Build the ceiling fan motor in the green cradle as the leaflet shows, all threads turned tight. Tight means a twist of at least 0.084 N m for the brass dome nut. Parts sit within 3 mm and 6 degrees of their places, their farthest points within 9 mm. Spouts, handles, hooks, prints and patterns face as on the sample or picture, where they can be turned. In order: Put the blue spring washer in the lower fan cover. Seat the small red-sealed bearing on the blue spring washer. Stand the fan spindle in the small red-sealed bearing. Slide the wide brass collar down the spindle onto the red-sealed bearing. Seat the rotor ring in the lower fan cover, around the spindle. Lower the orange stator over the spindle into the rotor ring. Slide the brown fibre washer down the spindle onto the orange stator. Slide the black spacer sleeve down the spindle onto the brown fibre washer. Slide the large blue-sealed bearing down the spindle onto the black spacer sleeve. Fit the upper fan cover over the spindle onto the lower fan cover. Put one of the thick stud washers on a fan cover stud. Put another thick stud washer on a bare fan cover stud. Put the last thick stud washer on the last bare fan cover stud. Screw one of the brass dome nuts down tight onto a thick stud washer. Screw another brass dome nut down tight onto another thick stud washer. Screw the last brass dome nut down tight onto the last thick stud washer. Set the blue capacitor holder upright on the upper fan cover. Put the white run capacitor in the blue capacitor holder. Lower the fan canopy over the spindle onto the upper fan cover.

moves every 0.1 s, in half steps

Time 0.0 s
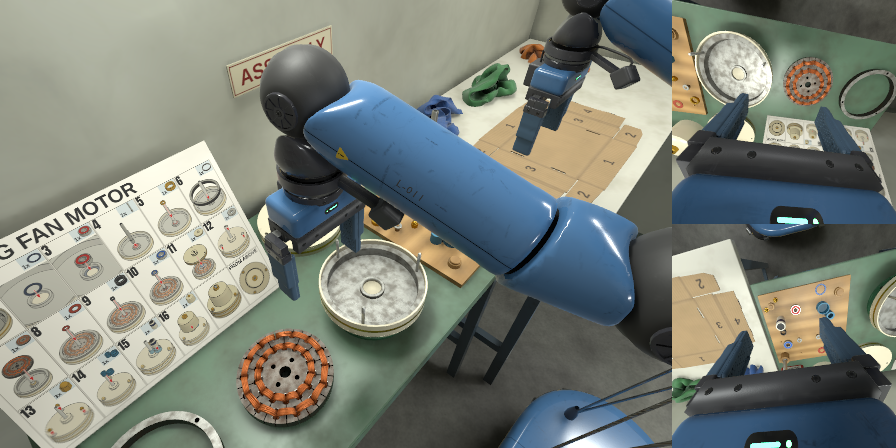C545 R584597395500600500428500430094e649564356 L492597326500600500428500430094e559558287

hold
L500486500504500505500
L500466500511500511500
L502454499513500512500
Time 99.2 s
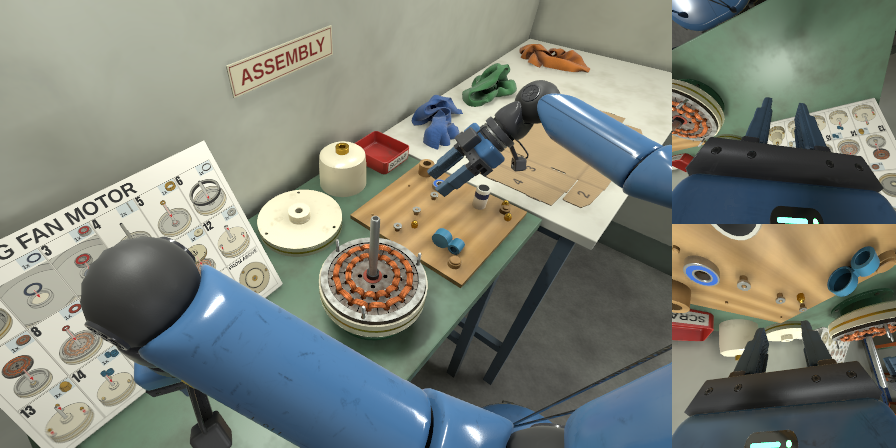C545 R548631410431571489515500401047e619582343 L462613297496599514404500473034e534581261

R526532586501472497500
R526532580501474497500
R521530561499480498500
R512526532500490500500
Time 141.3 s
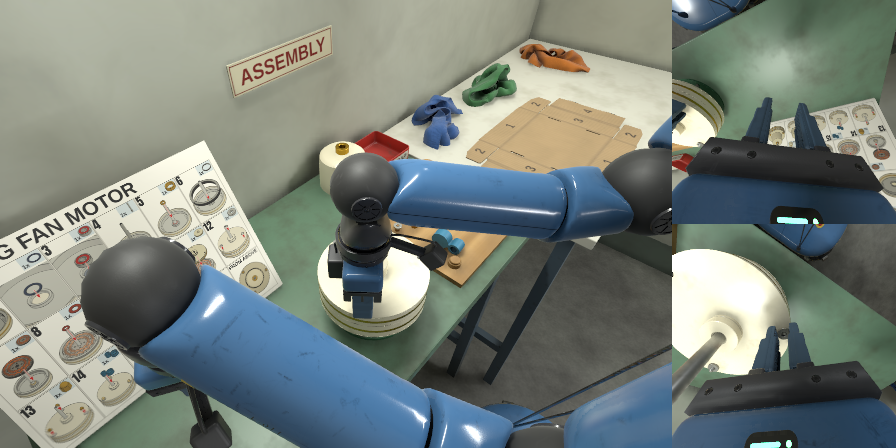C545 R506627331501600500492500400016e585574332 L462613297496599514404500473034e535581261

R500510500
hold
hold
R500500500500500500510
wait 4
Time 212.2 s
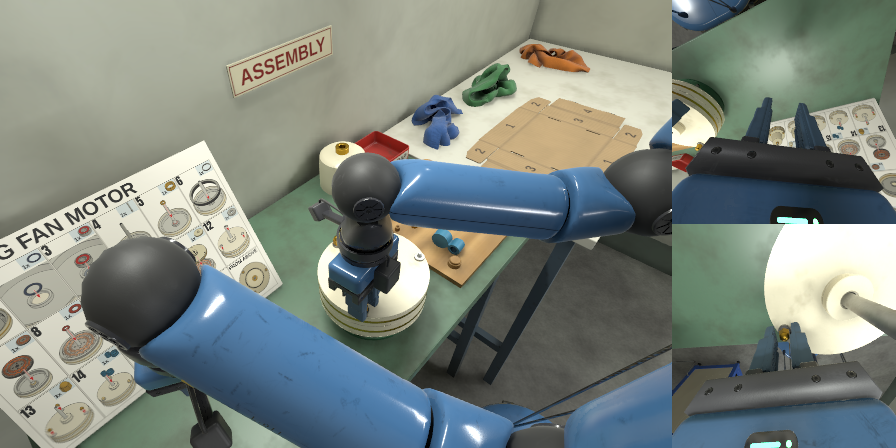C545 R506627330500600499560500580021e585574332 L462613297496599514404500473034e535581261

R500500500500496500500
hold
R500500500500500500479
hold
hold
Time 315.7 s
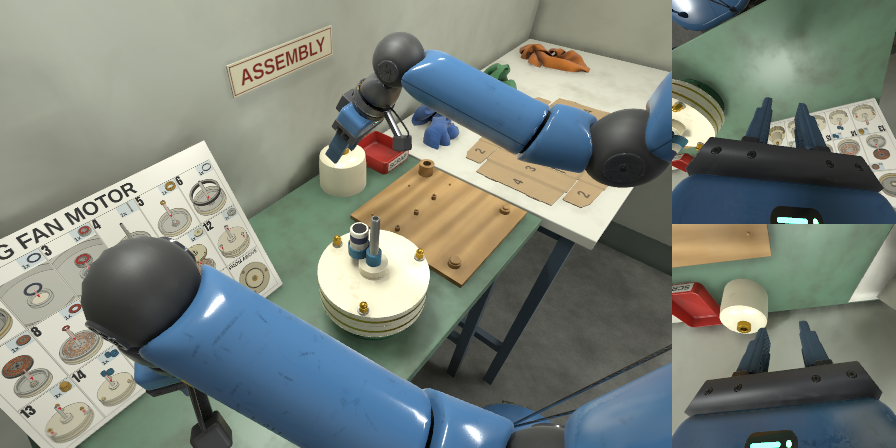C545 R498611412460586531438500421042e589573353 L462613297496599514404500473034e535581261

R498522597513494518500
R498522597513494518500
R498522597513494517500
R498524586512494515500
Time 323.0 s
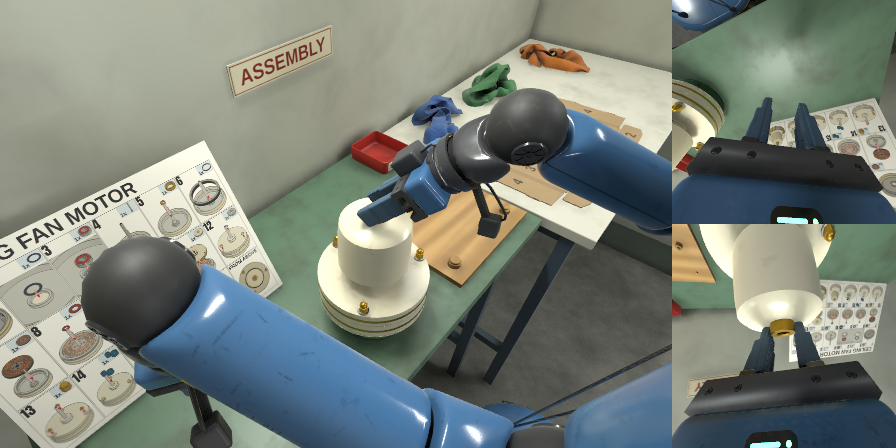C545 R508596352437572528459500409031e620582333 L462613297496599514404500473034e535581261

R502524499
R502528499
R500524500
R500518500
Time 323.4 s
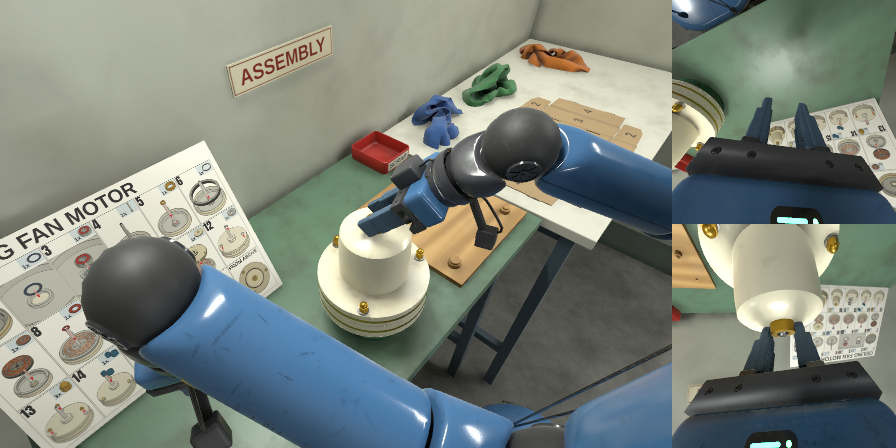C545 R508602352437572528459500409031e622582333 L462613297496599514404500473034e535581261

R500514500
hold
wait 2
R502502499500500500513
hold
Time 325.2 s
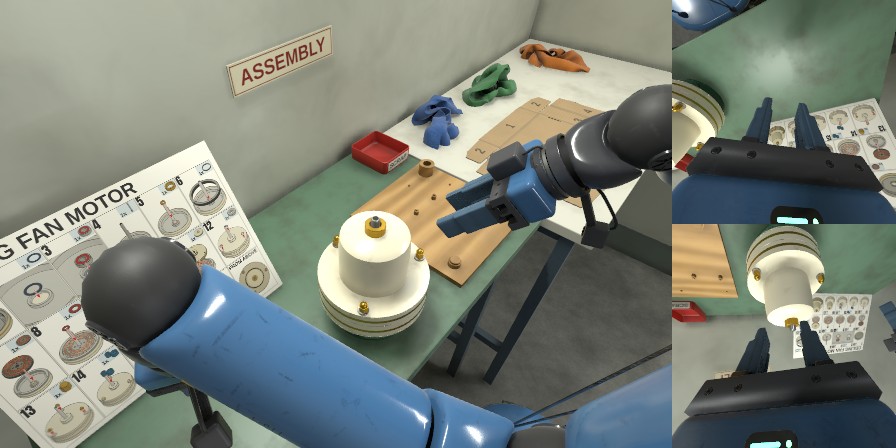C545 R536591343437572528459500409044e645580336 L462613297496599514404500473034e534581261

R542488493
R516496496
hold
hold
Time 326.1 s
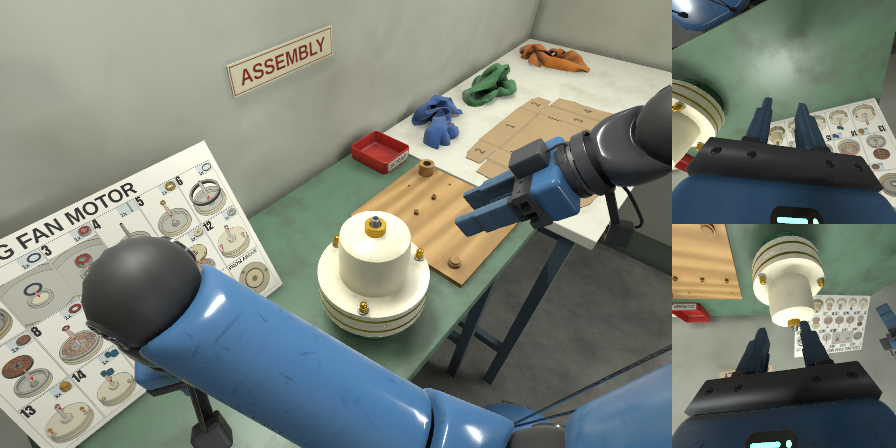C545 R540591343437572528459500409044e650578337 L462613297496599514404500473034e535581261

hold
hold
hold
hold
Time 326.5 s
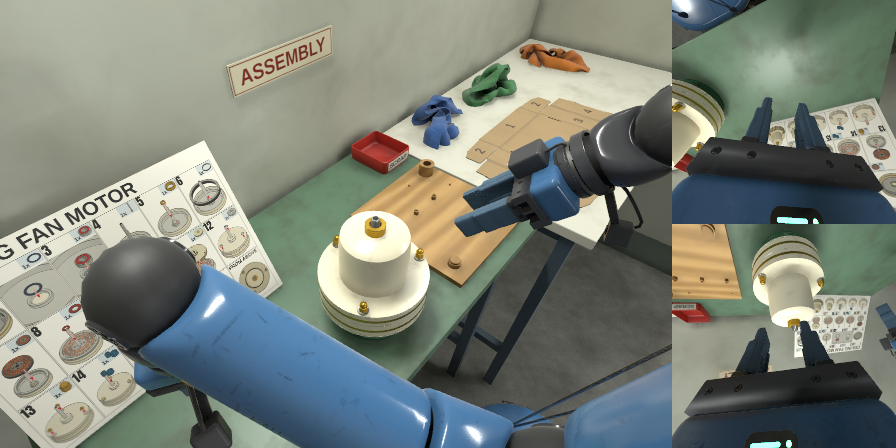C545 R539591343437572528459500409044e650578337 L462613297496599514404500473034e535581261

hold
hold
hold
hold
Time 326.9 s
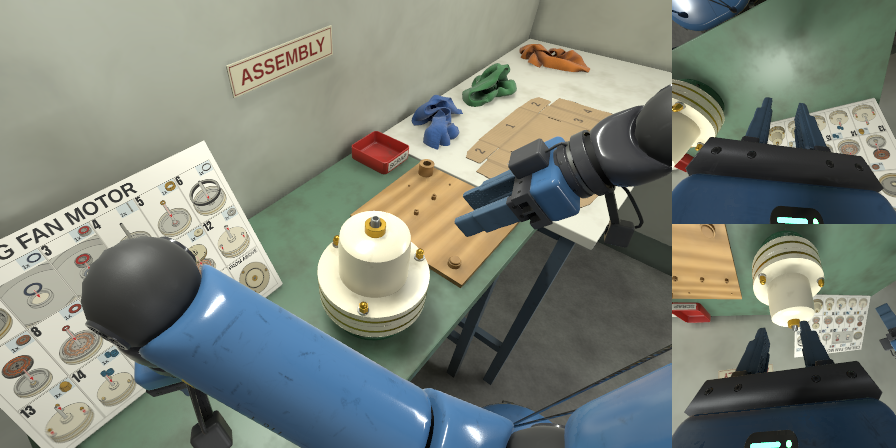C545 R539591343437572528459500409044e650578337 L462613297496599514404500473034e535581261

done
